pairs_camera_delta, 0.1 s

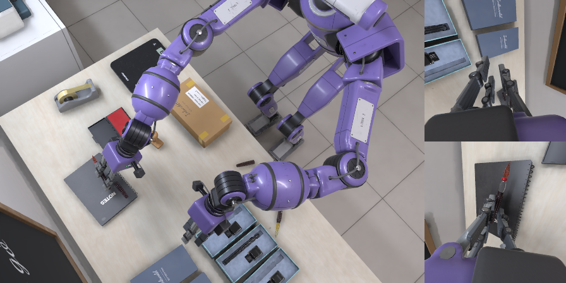R -346 118 1255, -53 57 63, 66 -19 73, 12. L -61 268 1092, -42 62 66, -65 29 -70, 18. Camera 1279, 6 -38 -92

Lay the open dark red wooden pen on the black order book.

R: position x=-2 y=+3 z=+11 rotation rx=+0.0 ry=+0.0 rz=+0.0 grip=-5 | L: position x=+0 y=+0 z=+0 rotation rx=+0.0 ry=+0.1 rz=+0.0
